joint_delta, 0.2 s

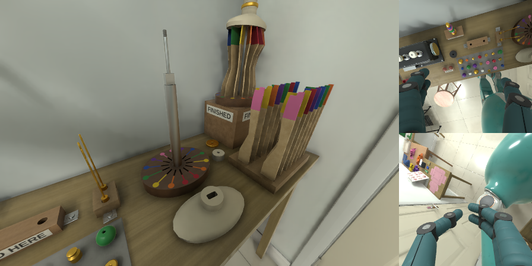R joints 125 52 -17 103 15 115 -78, 38 -230 1418, -57 -16 -80, 52 68 -51, 9, tips 0 -14 145, 12 13 146, -12 13 146. L joints 93 97 -54 121 -64 102 -39, 340 322 1127, 1 -1 -100, 0 -100 1, 126, tips 0 75 145, 12 -74 147, -12 -74 147. Torso joints 473. Base. Head -19 27. Camera 195 -30 1054, 84 -29 -45, -32 -95 0

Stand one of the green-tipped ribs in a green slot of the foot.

R496540440518491501387501t500499500i500500500m500500500 L501500501500500501500500 B500500500 E500499
